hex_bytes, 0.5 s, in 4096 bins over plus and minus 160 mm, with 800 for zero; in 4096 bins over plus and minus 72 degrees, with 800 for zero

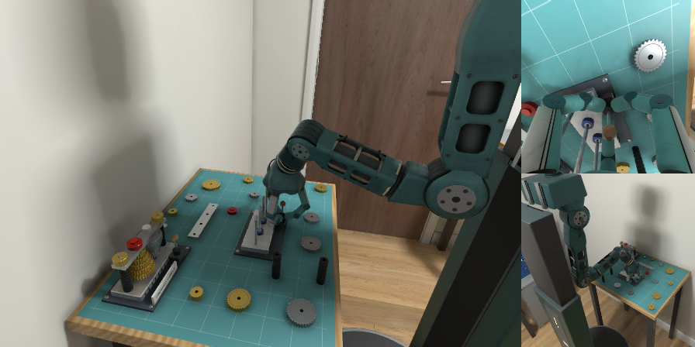R 64 439 591, 0 100 -3, 48 -3 -88, 11, tips 0 -13 135, 12 7 135, -12 7 135. Base. Camera 461, 1 47 88, 100 -3 0

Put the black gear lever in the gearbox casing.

7FF7FE81F800800800FFF8007C182C88084D86678D84D866800800800
